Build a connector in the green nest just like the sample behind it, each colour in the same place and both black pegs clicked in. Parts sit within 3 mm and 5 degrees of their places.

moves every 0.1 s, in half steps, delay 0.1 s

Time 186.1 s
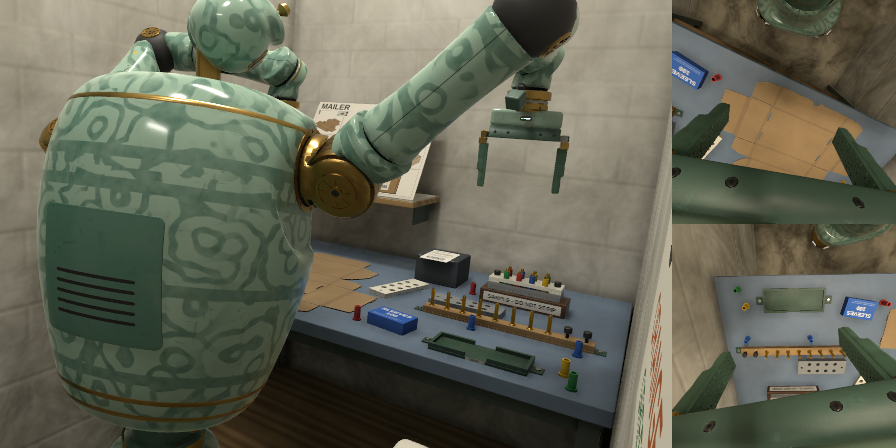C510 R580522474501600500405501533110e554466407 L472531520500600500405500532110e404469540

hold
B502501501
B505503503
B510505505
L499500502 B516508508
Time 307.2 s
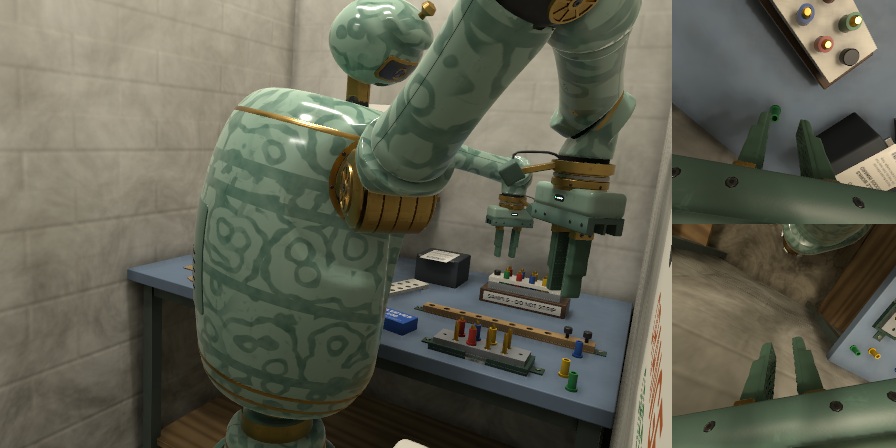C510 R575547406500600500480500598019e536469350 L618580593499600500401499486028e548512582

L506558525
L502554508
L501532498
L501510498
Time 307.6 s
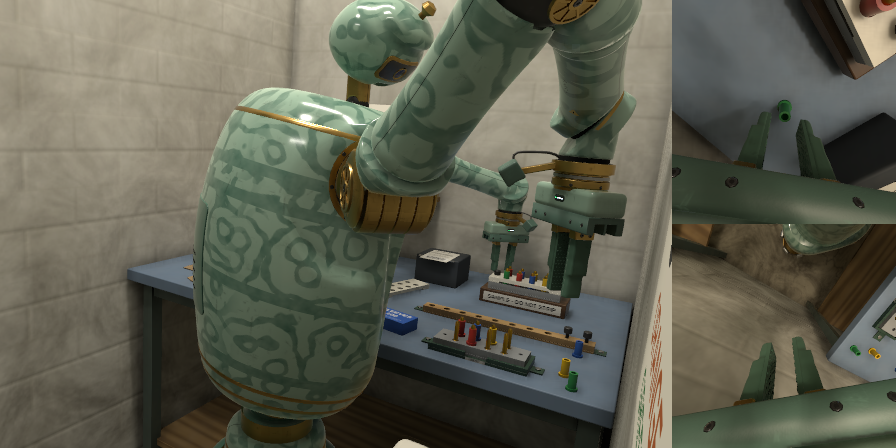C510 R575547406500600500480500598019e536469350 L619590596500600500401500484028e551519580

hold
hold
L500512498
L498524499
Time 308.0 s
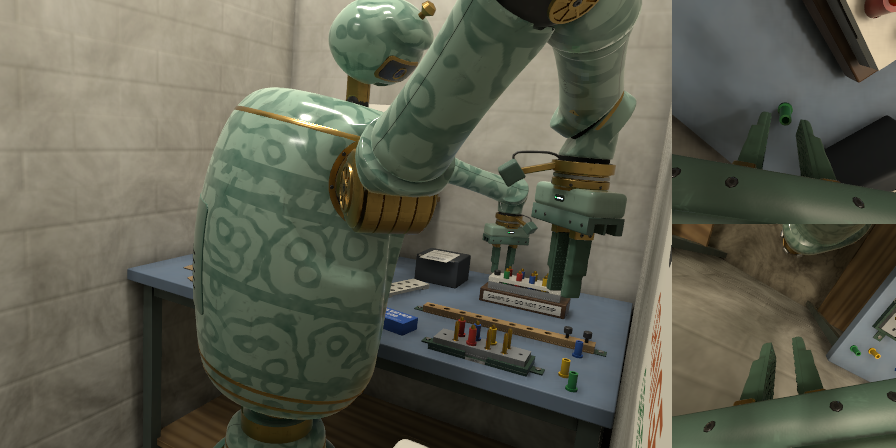C510 R575547406500600500480500598019e536469350 L619593596500600500401500485028e551520580

L496530501
L496526501
L498514500
hold
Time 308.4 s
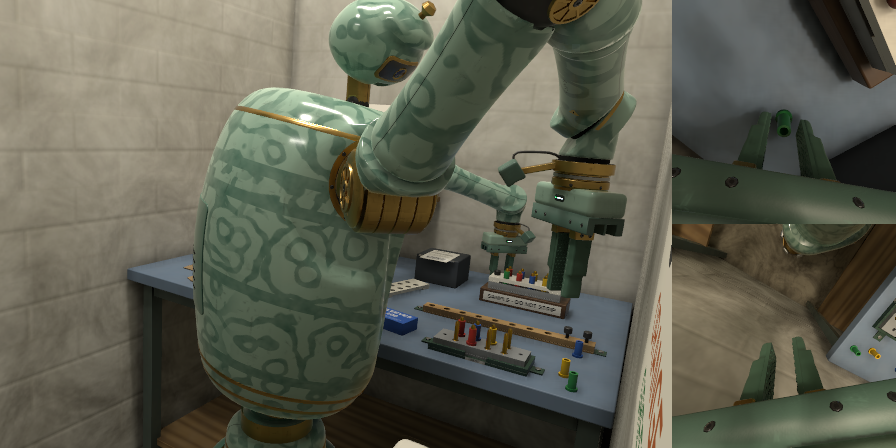C510 R575547406500600500480500598019e536469350 L618597596500600500401500485028e551523579

hold
L500498500500500500472
hold
hold
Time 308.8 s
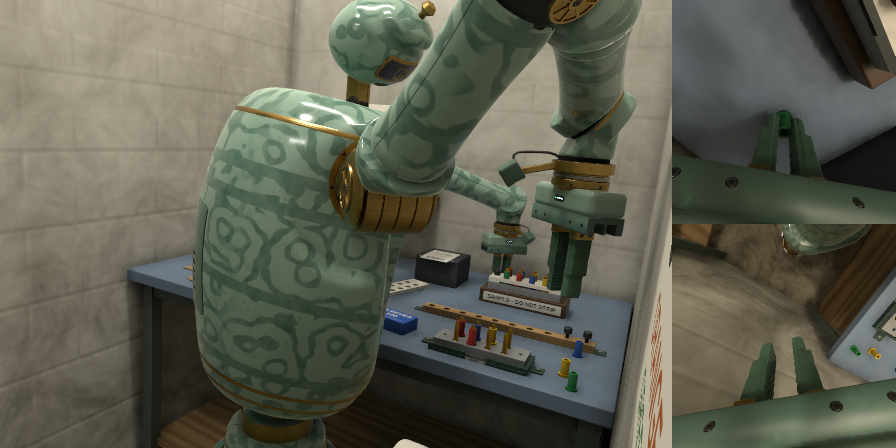C510 R575547406500600500480500598019e536469350 L618597596500600500401500485012e551523579

hold
L498496499
L500482500
L500464500
L498446500498504500500
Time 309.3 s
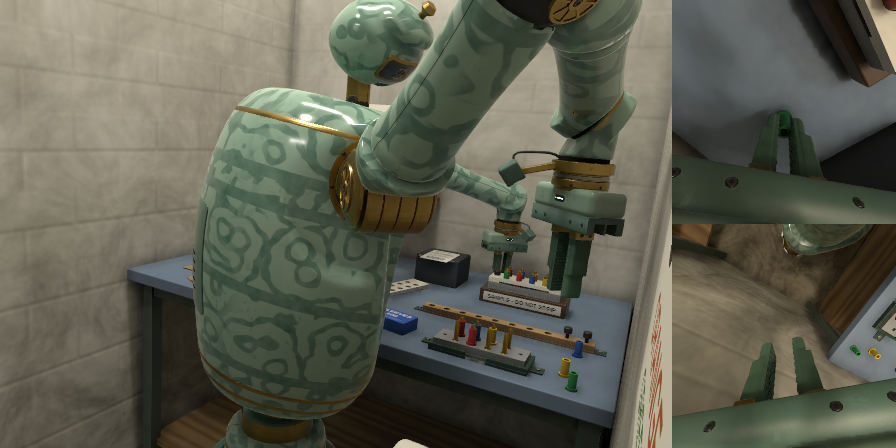C510 R575547406500600500480500598019e536469350 L618592596500600500401500485012e550521580

L498428499498510500500e492458508
L498416490500512500500e488450509
L494412477500514500500e482448511
L484442444500514500500
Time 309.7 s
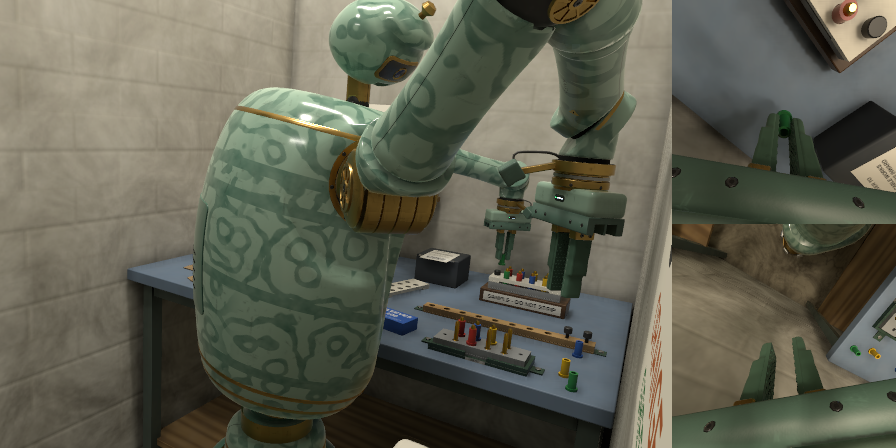C510 R575547406500600500480500598019e536469350 L618576594501600500400501493012e547510583

L476476413500516502500
L472494398499516502500
L472498392498516500500
L472500390498516500500
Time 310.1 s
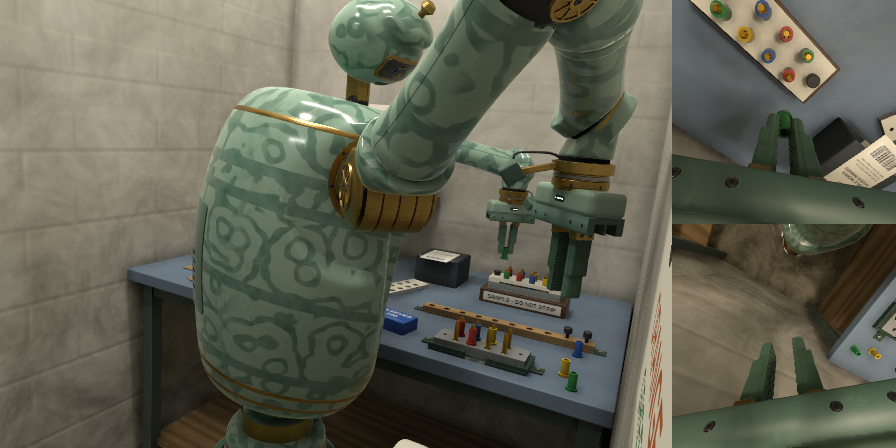C510 R575547406500600500480500598019e536469350 L611573570501600501400501507012e542504586

L470500390498516500500
L470500390498516500500e513478484
L470500390498516500500
L472500392498516500500
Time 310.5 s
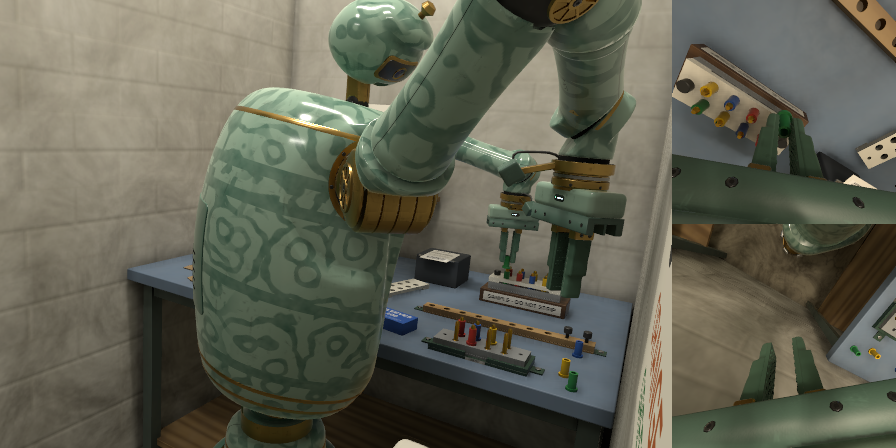C510 R575547406500600500480500598019e536469350 L604573546501600500402500519012e544500583

L472500390498516500500
L470500390498516500500
L470500390498516500500
L470500390498516500500
